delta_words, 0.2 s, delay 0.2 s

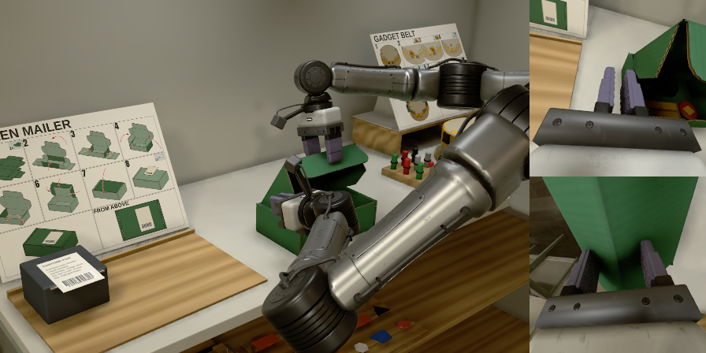R 141 488 1317, 18 96 -23, -60 29 74, 57. L 44 543 1179, -56 24 79, 81 -6 59, 12. Base. Camera 673, 1 38 93, 100 -2 0

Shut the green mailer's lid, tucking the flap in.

R right 8 down 11 near 10 tipaway 5 tipleft 4 close 1 L left 34 up 2 away 27 tipnear 17 cw 7 tipright 21 close 12 B500500500
